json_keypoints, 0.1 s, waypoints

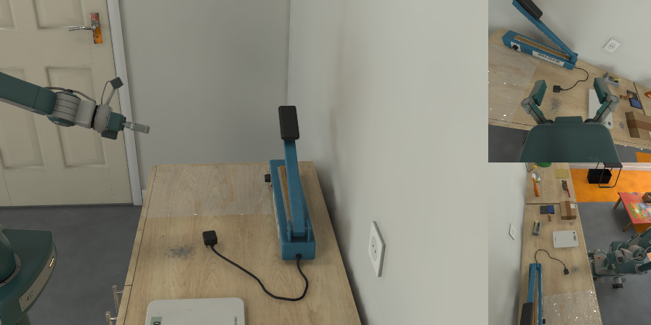R 410 194 340, 94 14 -31, 26 -87 41, 70. Base. Camera 755 -975 916, -9 87 -49, 100 9 -1
{"arm": {"points": [297.0, 176.6, 377.0, 398.1, 233.0, 322.1, 421.8, 154.4, 358.7]}, "base": [0.0, 0.0, 0.000]}

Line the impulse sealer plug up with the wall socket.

{"arm": {"points": [355.8, 156.4, 353.5, 441.7, 213.0, 277.1, 478.9, 143.7, 320.4]}}
